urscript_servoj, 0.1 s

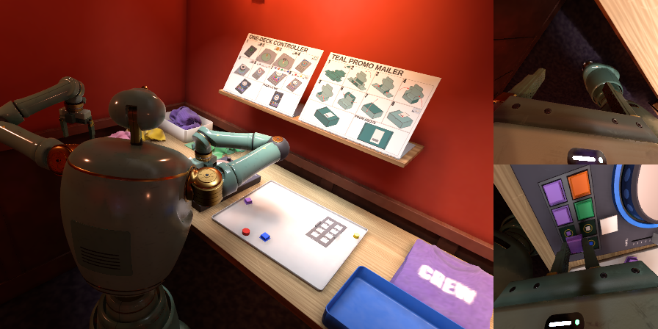R joints 118 44 -97 136 -112 103 4, 361 -150 90, 1 -1 -100, 82 -57 1, 25. L joints 169 83 -130 122 164 -140 94, 366 399 199, 0 1 -100, 0 -100 -1, 110. Torso joints 230. Base. Camera -717 -454 826, 87 10 -49, 18 -98 11
servoj([2.0610, 0.7616, -1.6868, 2.3777, -1.9579, 1.7993, 0.0740]) # right
rq_move(198) # right
servoj([2.9535, 1.4463, -2.2606, 2.1266, 2.8661, -2.4443, 1.6342]) # left
rq_move(0) # left
set_torso([0.230])
set_base([0.000, 0.000, 0.0000])

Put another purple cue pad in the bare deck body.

servoj([2.0295, 0.7096, -1.6875, 2.3739, -1.9740, 1.7741, 0.0998]) # right
rq_move(255) # right
servoj([2.9534, 1.4464, -2.2602, 2.1267, 2.8664, -2.4433, 1.6338]) # left
